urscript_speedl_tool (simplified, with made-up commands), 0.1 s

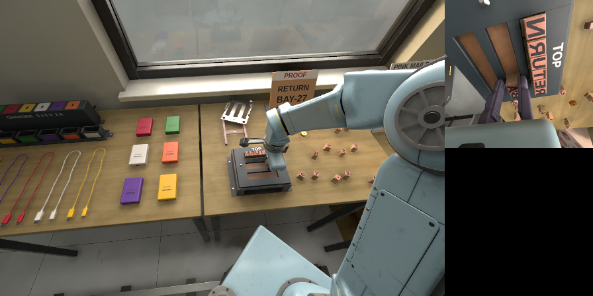R 159 544 329, 0 100 1, -9 -1 100, 25. Base. Camera 628, 0 82 57, 100 0 0

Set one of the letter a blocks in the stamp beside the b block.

speedl(in_tool([-0.005, 0.002, -0.071, 0.00, 0.00, 0.00]), a=5)
rq_move(167)
set_base([0.000, 0.000, 0.00])
